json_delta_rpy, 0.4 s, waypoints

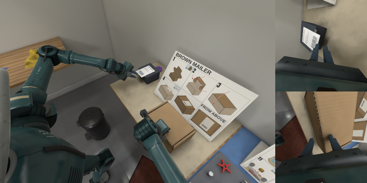R 465 -71 919, 44 -1 -90, 90 1 44, 51. L 587 347 912, 70 -3 -72, -72 -1 -70, 16. Base. Camera 279 -202 1502, 32 55 -77, 83 -55 -5

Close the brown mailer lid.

{"right": {"position": {"x": 0.2, "y": 0.0, "z": -0.2}, "rotation": {"roll": 0.0, "pitch": 0.1, "yaw": 0.1}}, "left": {"position": {"x": 12.8, "y": 3.3, "z": -6.1}, "rotation": {"roll": 0.3, "pitch": -4.1, "yaw": -1.1}, "grip": 0.27}, "base": {"forward": -0.1, "left": 0.0, "turn_left": 0.0}}
